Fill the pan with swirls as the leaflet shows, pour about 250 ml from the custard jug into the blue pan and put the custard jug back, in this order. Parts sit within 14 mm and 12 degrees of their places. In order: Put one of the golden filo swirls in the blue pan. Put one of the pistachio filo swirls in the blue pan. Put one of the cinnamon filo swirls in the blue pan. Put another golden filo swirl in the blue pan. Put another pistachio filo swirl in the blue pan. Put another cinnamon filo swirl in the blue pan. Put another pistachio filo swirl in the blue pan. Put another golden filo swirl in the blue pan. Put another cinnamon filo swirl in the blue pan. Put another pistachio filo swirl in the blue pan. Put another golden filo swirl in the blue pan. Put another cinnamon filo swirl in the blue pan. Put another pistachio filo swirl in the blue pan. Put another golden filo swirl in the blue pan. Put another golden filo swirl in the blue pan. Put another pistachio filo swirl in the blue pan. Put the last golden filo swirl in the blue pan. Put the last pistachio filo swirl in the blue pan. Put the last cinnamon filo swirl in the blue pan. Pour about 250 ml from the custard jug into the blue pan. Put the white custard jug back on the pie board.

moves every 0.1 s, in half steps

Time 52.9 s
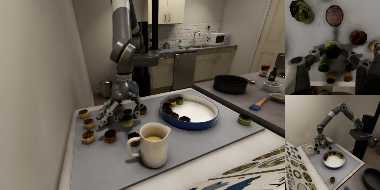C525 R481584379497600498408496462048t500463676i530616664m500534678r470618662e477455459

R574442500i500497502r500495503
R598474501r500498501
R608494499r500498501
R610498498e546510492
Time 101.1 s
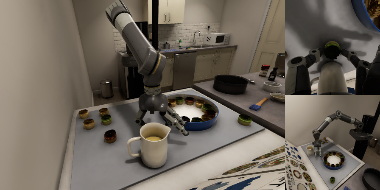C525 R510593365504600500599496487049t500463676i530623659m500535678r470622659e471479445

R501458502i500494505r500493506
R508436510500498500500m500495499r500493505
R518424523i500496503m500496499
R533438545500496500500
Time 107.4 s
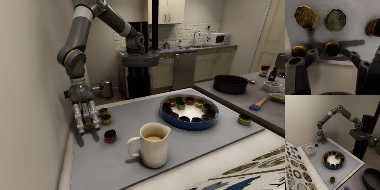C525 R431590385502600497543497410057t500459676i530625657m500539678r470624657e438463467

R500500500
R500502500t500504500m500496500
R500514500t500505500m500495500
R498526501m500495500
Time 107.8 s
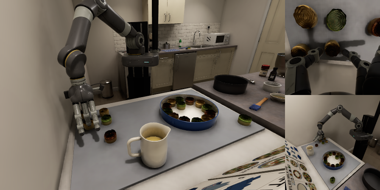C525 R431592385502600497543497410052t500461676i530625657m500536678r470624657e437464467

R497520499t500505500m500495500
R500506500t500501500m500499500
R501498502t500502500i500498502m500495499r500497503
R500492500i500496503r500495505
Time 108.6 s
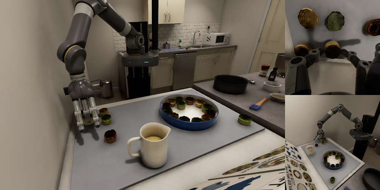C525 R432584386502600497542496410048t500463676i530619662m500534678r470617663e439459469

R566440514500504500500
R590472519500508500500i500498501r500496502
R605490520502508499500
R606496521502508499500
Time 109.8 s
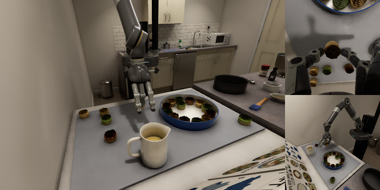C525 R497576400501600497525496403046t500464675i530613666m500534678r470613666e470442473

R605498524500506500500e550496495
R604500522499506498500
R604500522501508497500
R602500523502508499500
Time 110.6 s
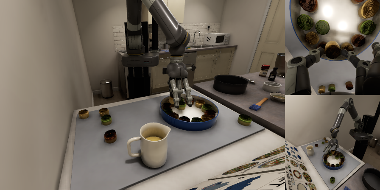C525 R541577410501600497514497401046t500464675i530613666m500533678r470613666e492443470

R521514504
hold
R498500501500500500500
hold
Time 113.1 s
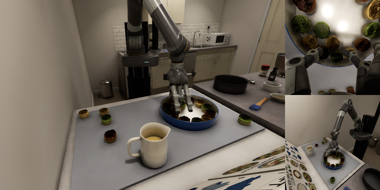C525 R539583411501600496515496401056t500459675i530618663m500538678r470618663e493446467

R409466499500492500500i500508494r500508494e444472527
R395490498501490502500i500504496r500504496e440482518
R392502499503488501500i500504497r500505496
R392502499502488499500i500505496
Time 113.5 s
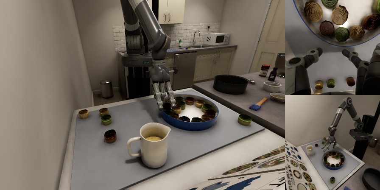C525 R516580410501600496523496403057t500459675i530622659m500539678r470622659e480441472

R392500499500490500500i500504496
R392500499501490502500
R393500498501488502500i500501499
R391500497500488500500
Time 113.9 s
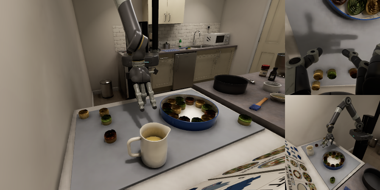C525 R492580410501600496532496405057t500459675i530622660m500539678r470625657e468440476

R391500497500490500500i500505496
R392500499501490502500i500503497
R392500499501490502500
R392500499500490500500e442510517
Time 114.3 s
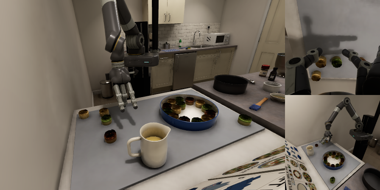C525 R467580409501600497540496408057t500459675i530625657m500539678r470625657e456440480

R391500497500490500500e440514518
R391500497500488500500
R393500498501488502500
R393500498501490502500
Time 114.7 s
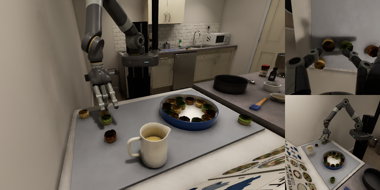C525 R443580408502600497548496413057t500459675i530625656m500539678r470625657e444444483

R392500499500490500500
R392502499500490500500
R400516498500490500500
R412532497499492503500
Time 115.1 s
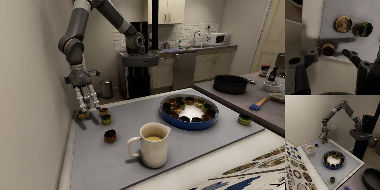C525 R420583408503600497555496417057t500459675i530625656m500539678r470625657e433450485

R445544499499494503500
R481546501
R500528500
hold
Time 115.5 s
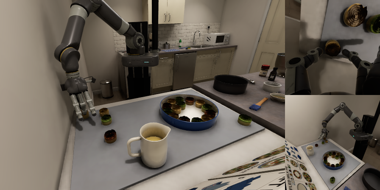C525 R415590408502600497557496418057t500459675i530625656m500539678r470625657e428456483

hold
hold
R500516500t500504500m500496500
R499528498m500495500
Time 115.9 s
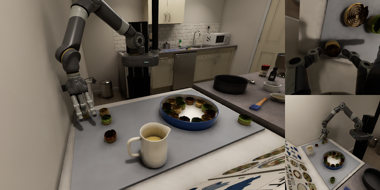C525 R415592408502600497557496418054t500460675i530625656m500537678r470625657e428456482

R499520498t500504500m500495500
Rt500504500m500495500
R501496502t500501500i500499501m500497499r500499501
R501492502t500501500i500494505m500496499r500495504
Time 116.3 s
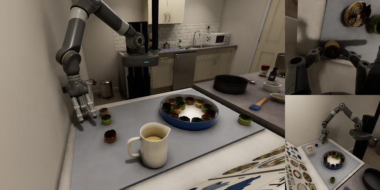C525 R415593408502600497557496418049t500462676i530625657m500535678r470625657e428458481

R500476500t500503500i500493506m500495499r500494505e499490513
R503454501i500492506r500494505
R519430503i500494505m500497500r500493505
R540420503
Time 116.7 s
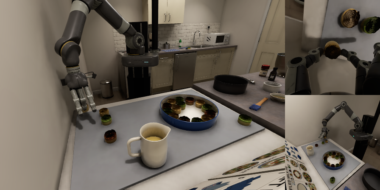C525 R417584408502600497557496418048t500463676i530616664m500534678r470617663e430452486

R569442504
R593472505i500498502m500495499r500498501
R604492505
R606498506t500503499i500500499
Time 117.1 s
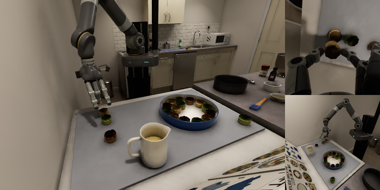C525 R439576409501600497557496418047t500463676i530615666m500533678r470613666e440443487

R607498508i500503497
R607498508
R607500508e537488489
R604500507
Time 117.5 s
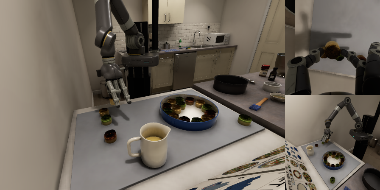C525 R460576411501600497557497418046t500464676i530612667m500533678r470613666e450439485

R605500509501500497500
R607500508
R606500506
R605500509
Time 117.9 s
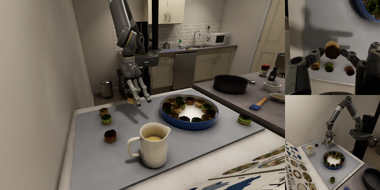C525 R486576413502600497556497418046t500464675i530612667m500533678r470613666e460437482

R605500509
R607500508
R607500508
R604500507e544506480
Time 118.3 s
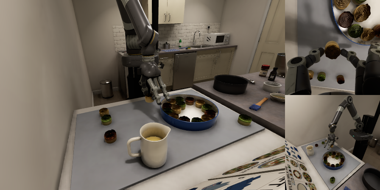C525 R510576415502600497556497418046t500464675i530612667m500533678r470613666e471437478

R605498509e543508478
R605498509e546510479
R607500508e550512480
R607500508e553516481
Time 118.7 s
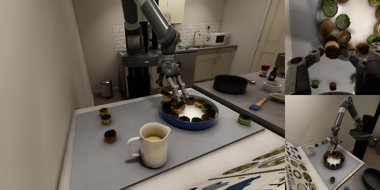C525 R534576417502600498556497418046t500464675i530612667m500533678r470613666e482440474

R604500507e554516480
R604500507e554518480
R604502507e555522482
R600504507e555524482
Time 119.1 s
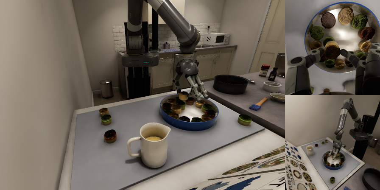C525 R557576419502600498556497417046t500464675i530612667m500533678r470613666e494444469

R576512506e545524484
R545520505e531520485
R520516502e514512492
Re503504497
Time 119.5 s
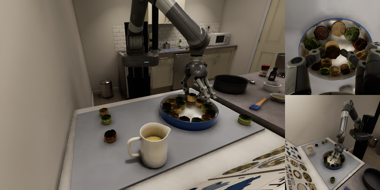C525 R567579420502600498557497418045t500464675i530612667m500533678r470613666e502448466

hold
hold
R498518501
R498536501
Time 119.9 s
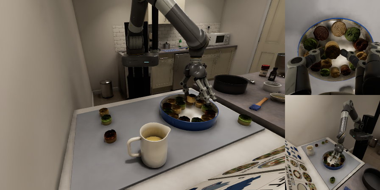C525 R566582420502600497557497418045t500464675i530612667m500533678r470613666e502449466

R497546499
R498548501
R500540500
R500528500
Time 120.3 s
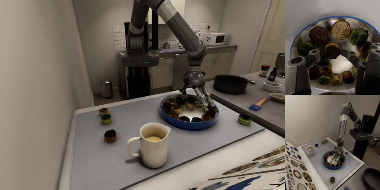C525 R566591420502600498557497418045t500464675i530612667m500533678r470613666e505454462

R500514500
hold
hold
hold
R500500500t500501500i500503498m500498500
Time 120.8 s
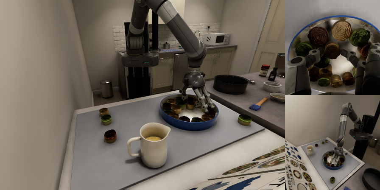C525 R566593420502600497557496418045t500464675i530612667m500533678r470613666e505455461

Rt500499500i500501500m500499500
Rt500498500m500502500
R500494500t500497500m500503500
R500474500t500496500m500504500
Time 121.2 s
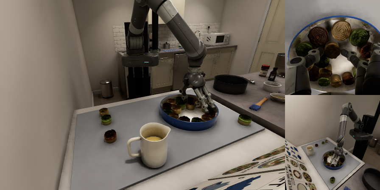C525 R566592420502600497557496418050t500462675i530612667m500535678r470613666e505455461

R504456498500502500500t500496500m500505500r500501500
R519446488500512500500i500506495r500506496
R539446473501522497500i500509493r500508494
R553468465503528497500i500509492r500508494
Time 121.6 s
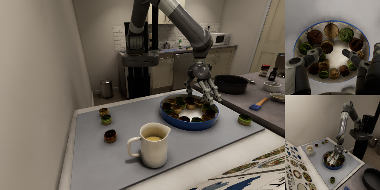C525 R572580416504600497546496412057t500459675i530619662m500539678r470619661e505451464

R557490459503532497500i500507494r500506495e528534480
R561500458502534495500r500504497
R561500458501536493500
R561500460501534493500r500501499
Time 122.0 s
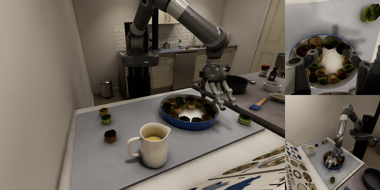C525 R586580407507600498521497402057t500459675i530624658m500539678r470625657e513459460

R561500458500534494500i500501499
R561500458500534494500
R561500460497534493500r500503497
R561500458497534493500
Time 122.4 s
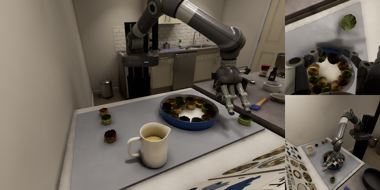C525 R600580398510599496494497400057t500459675i530625657m500539678r470621660e523469458

R559500459497534493500
R561500460497534493500
R561502460497534493500
R558516461498534494500
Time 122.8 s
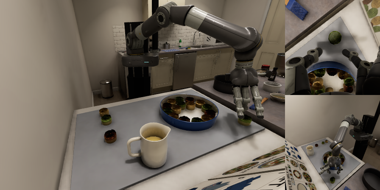C525 R613581388513599493467497406057t500459675i530625657m500539678r470622660e534481458

R550534464496530495500
R534546477497518497500
R513544490497506497500
R499526498
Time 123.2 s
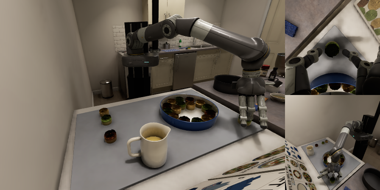C525 R619590384514599490456497410057t500459675i530625657m500539678r470622660e541495458

R497508499
hold
hold
R500514500t500504500m500496500r500503497
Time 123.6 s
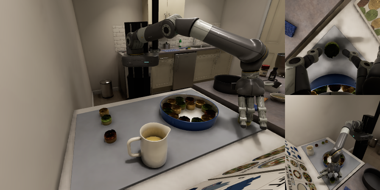C525 R619590384514598489457496410057t500459675i530625657m500539678r470622660e541495458

R500526500m500495500
R501522502t500504500m500495500
R500506500t500504500m500495500
R498496501t500501500i500499501m500498499r500503497
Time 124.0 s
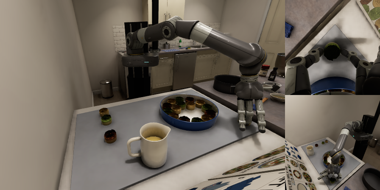C525 R620594384514598489457496410050t500462676i530625657m500535678r470621660e541497457

R498490501t500501500i500495504m500496499r500501499
R500476500t500502500i500494505m500495499r500499500
R498458501i500494505r500499501
R485434506501500502500t500503500i500495504
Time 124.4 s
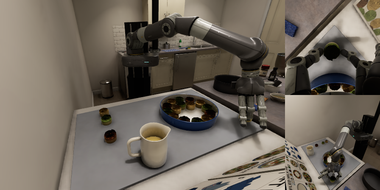C525 R619587385514598489457496410049t500462676i530619662m500534678r470617664e541494458

R470420512i500495504m500497499r500501499
R447438524501500502500e450408503
R427466534i500497502
R416486537503500503500r500498501
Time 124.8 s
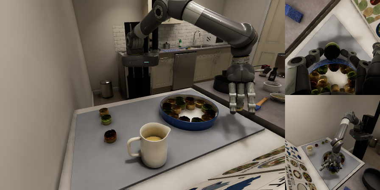C525 R606576390513598489457496410048t500463676i530614665m500534678r470618663e530474459

R411494541
R407498542503500503500i500499501r500496502
R405500543
R409502542504500505500
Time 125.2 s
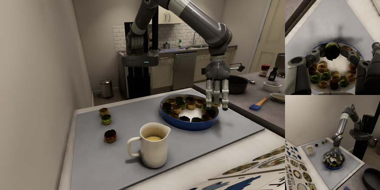C525 R585576399512599490456496410047t500463676i530613666m500534678r470613665e517457463

R413504540
R432512530502500504500e461472511
R454520519
R478516509
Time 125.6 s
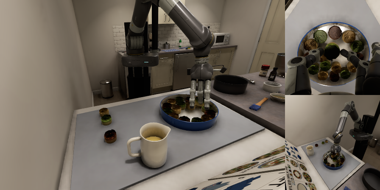C525 R572579405510599491457496410047t500463676i530613666m500533678r470613665e508450466

R494508502503500501500
R500500500
hold
R500500500
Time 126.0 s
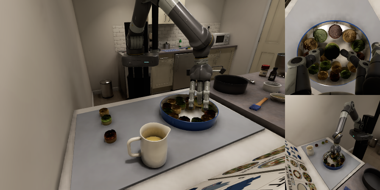C525 R572579405510599492457497410047t500463676i530613666m500533678r470613665e508451466

R500516500
R500534500
R500544500
R500548500
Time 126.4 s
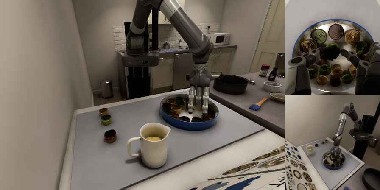C525 R572585405509599492457497410047t500463676i530613666m500533677r470613665e510454463

R500542500
R500532500
R500516500
hold
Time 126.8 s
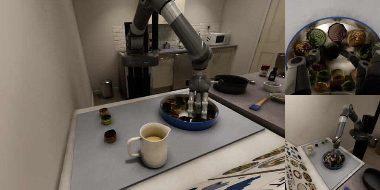C525 R572593405510599492457497410047t500463676i530613666m500533677r470613665e512458461

hold
hold
R500502500m500497500r500500501
Rt500501500m500499500
Rt500499500m500501500r500499500
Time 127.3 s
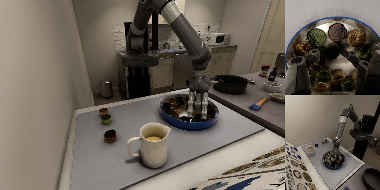C525 R572593405509599492457496410047t500463676i530613666m500533678r470614665e512458461

R498492501t500498500m500502500
R498474501t500496500m500503500
R494454500500502500500t500496500m500504500
R468444500501508502500i500503498r500504498
